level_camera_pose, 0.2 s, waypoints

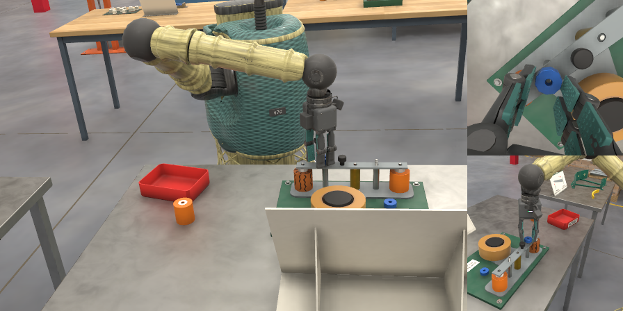R 164 648 1260, -1 100 0, 40 0 -91, 36. Camera 754, -4 44 90, 100 10 0
R541662565499600500540500409036

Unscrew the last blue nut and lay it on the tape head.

R541662567499600500496500400036
